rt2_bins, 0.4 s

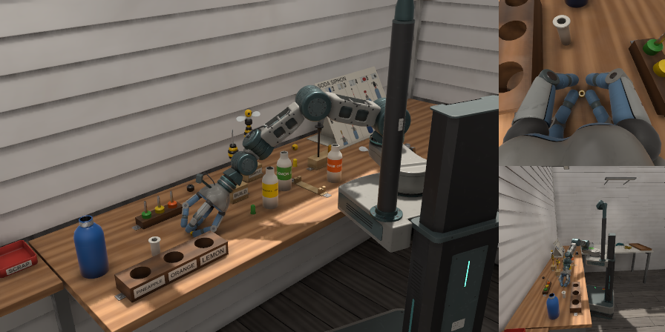R 273 639 27, -12 75 -65, 77 -34 -54, 25, tips 0 -21 158, 23 0 158, 0 23 157, -22 0 157. Base. Camera -1090 977 859, 85 -34 -41, -38 -92 -3

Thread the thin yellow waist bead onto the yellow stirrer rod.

0 128 128 127 128 128 128 228 128 130 126 126 128 126 128 127 127 129 128 126 128 128 128
